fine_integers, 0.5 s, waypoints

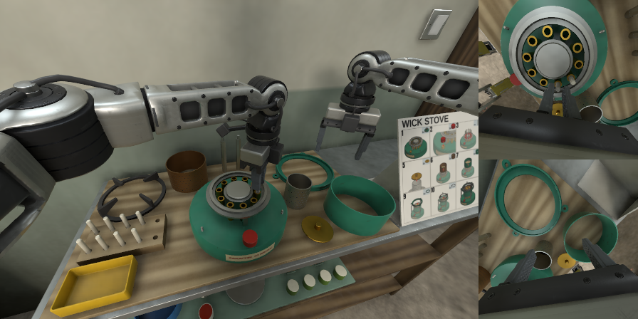R 502 -356 183, 0 0 -100, -59 -81 0, 90. L 448 -116 150, 0 0 -100, 80 -60 0, 17. Base. Camera 127 -15 453, 81 -14 -58, -17 -99 0
50244,-35581,18316,29871,-9714,48,9000,44785,-11590,15018,-28092,-14063,-38,1664,0,0,0

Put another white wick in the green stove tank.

50233,-35578,18325,29872,-9713,52,9000,45064,-4138,16908,-28091,-14055,-38,2564,-10,3,1
